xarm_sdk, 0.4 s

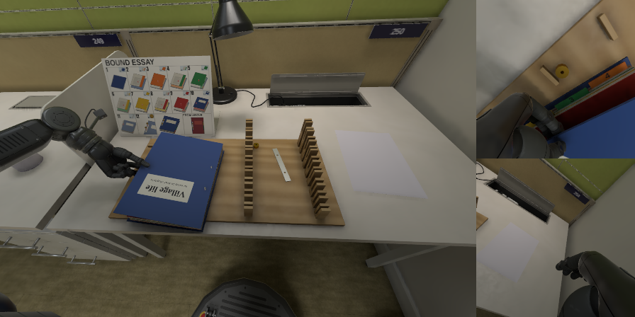R 369 -478 384, 0 0 -100, 100 0 0, 96, tips 15 -12 123, 21 106 124, 4 106 125, -13 107 122, -28 104 102. L 419 388 83, 8 -96 -28, 14 -26 95, 0, tips 14 -39 124, 23 -50 125, 5 -53 124, -10 -43 56, -22 -41 51. Base. Head 13 40. Camera 163 19 499, 62 17 -76, 22 -98 -4
right.set_servo_cartesian([369.5, -477.6, 384.4, 179.9, -0.1, 90.0])
right.set_gripper_position(850)
right.move_thumb(14.9, -12.0, 123.1)
right.move_index(21.1, 105.6, 124.2)
right.move_middle(3.9, 106.3, 125.3)
right.move_ring(-12.5, 106.7, 121.6)
right.move_little(-28.2, 104.4, 102.2)
left.set_servo_cartesian([418.8, 388.3, 82.9, 106.2, 6.4, 6.4])
left.set_gripper_position(0)
left.move_thumb(14.5, -39.0, 123.7)
left.move_index(22.9, -50.0, 124.9)
left.move_middle(5.2, -52.9, 124.3)
left.move_ring(-10.0, -42.8, 55.7)
left.move_little(-21.7, -41.3, 50.7)
base.move(0.0, 0.0, 0.0)
head.move(12.7, 39.7)

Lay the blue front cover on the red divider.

right.set_servo_cartesian([369.4, -477.5, 384.5, 179.9, -0.1, 90.0])
left.set_servo_cartesian([421.4, 389.9, 71.4, 116.0, 6.0, 7.8])
left.move_thumb(18.6, -57.6, 115.9)
left.move_index(20.4, -39.6, 120.2)
left.move_middle(5.0, -44.9, 120.3)
left.move_ring(-10.2, -42.3, 56.1)
left.move_little(-21.2, -40.9, 51.7)
base.move(-0.1, 0.2, 0.0)
head.move(12.8, 39.8)
